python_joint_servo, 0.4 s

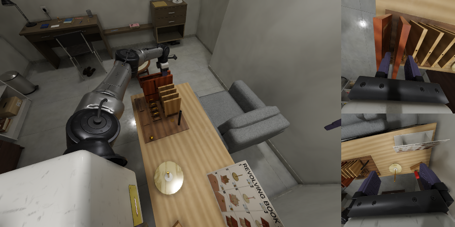R joints 109 2 -96 52 -71 98 -131, 627 5 640, 0 0 -100, 0 -100 0, 94. L joints 57 75 -76 39 100 -72 -37, 380 801 304, 0 0 -100, 1 -100 0, 36. Torso joints 579. Base. Head 71 58. Camera 183 65 914, 17 50 -85, 95 -33 0
right.servo_j([1.910, 0.043, -1.679, 0.899, -1.247, 1.709, -2.281])
right.gripper.move(0.094)
left.servo_j([0.995, 1.303, -1.334, 0.689, 1.737, -1.255, -0.653])
left.gripper.move(0.036)
torso.move(0.579)
base.move(0.000, 0.000, 0.000)
head.move(1.239, 1.009)

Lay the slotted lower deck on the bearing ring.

right.servo_j([1.910, 0.044, -1.679, 0.903, -1.247, 1.709, -2.278])
left.servo_j([0.945, 1.351, -1.335, 0.766, 1.764, -1.217, -0.629])
